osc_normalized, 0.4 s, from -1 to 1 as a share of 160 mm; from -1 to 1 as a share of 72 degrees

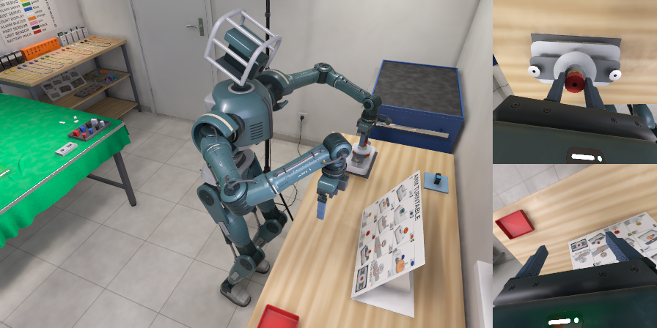R 487 -252 312, 0 0 -100, 0 100 0, 110. L 445 416 124, 0 1 -100, -13 -99 -1, 35. Base. Camera 669 -993 1037, -42 67 -61, 86 51 -3

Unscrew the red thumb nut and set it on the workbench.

[0.000, 0.000, 0.000, 0.000, 0.000, 0.000, -1.00, -0.002, -0.001, 0.006, 0.001, 0.000, 0.611, 0.56, 0.000, 0.000, 0.000]
